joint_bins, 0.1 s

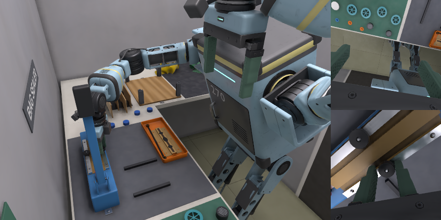R joints 102 22 -92 76 84 -84 79, 564 -120 922, 1 -1 -100, -41 -91 1, 29. L joints 170 51 -105 100 134 -116 54, 335 289 1344, 0 0 -100, 0 -100 0, 110. Torso joints 464. Base. Camera 592 634 1529, -31 -79 -53, -93 37 -1

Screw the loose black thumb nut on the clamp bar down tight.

128 128 128 128 128 128 109 67 128 128 128 128 128 128 128 255 128 128 128 128
